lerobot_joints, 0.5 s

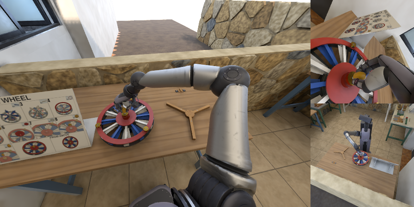R joints 131 40 50 102 -50 -39 -18, 506 -41 134, 0 1 -100, 52 85 0, 14, tips 13 24 104, 19 50 105, 3 51 106, -9 37 47. Torso joints 686. Base. Head -26 46. Camera 124 -37 540, 63 -30 -72, -43 -90 0
{"j1.pos": 131.3, "j2.pos": 40.0, "j3.pos": 49.7, "j4.pos": 102.4, "j5.pos": -50.2, "j6.pos": -38.5, "j7.pos": -18.0, "grip.pos": 17, "thumb_x.pos": 13.4, "thumb_y.pos": 24.0, "thumb_z.pos": 103.8, "index_x.pos": 19.2, "index_y.pos": 49.9, "index_z.pos": 104.9, "middle_x.pos": 2.8, "middle_y.pos": 50.6, "middle_z.pos": 105.6, "ring_x.pos": -8.9, "ring_y.pos": 36.6, "ring_z.pos": 47.0, "t1.pos": 685.7, "forward.pos": 0.0, "left.pos": 0.0, "turn_left.pos": 0.0, "pan.pos": -25.7, "tilt.pos": 45.7}

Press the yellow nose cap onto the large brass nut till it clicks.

{"j1.pos": 131.4, "j2.pos": 40.2, "j3.pos": 49.6, "j4.pos": 102.7, "j5.pos": -50.6, "j6.pos": -37.7, "j7.pos": -17.9, "grip.pos": 0, "thumb_x.pos": 13.4, "thumb_y.pos": 47.2, "thumb_z.pos": 94.8, "index_x.pos": 17.9, "index_y.pos": 38.9, "index_z.pos": 100.9, "middle_x.pos": 4.7, "middle_y.pos": 37.2, "middle_z.pos": 99.4, "ring_x.pos": -8.8, "ring_y.pos": 36.7, "ring_z.pos": 47.0, "t1.pos": 685.8, "forward.pos": -0.2, "left.pos": 0.0, "turn_left.pos": 0.0, "pan.pos": -25.6, "tilt.pos": 45.7}
